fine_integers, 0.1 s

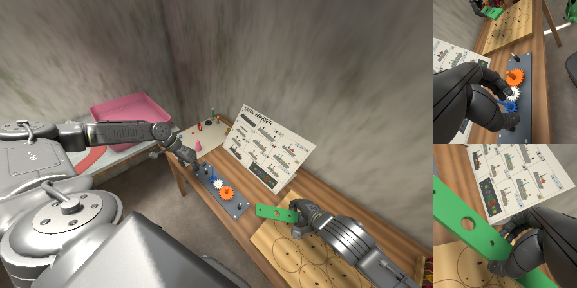R 396 -112 177, 0 1 -100, 94 33 0, 37, tips 13 14 105, 20 63 105, 5 63 105, -8 35 47, -18 35 43. L 377 315 180, -1 0 -100, -24 97 0, 26, tips 12 -20 104, 20 -58 105, 6 -59 106, -9 -34 56, -18 -33 50. Base. Camera 122 39 698, 61 34 -72, 49 -87 0
39592,-11185,17664,-18174,-25599,-106,3652,1277,1388,10453,1988,6307,10543,462,6293,10533,-801,3535,4700,-1824,3500,4275,37664,31546,18038,3752,-31144,-55,2603,1244,-2003,10427,2020,-5830,10517,570,-5903,10558,-863,-3352,5576,-1810,-3297,5021,0,0,0

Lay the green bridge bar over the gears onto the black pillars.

39634,-11159,17675,-18178,-25603,-72,2162,1489,3682,9936,1885,5149,10327,440,5136,10191,-812,3460,4757,-1798,3502,4270,37705,31573,18008,3751,-31140,-48,2616,1248,-2050,10410,2012,-5923,10514,572,-5897,10561,-867,-3344,5576,-1737,-3313,4947,186,3823,-431
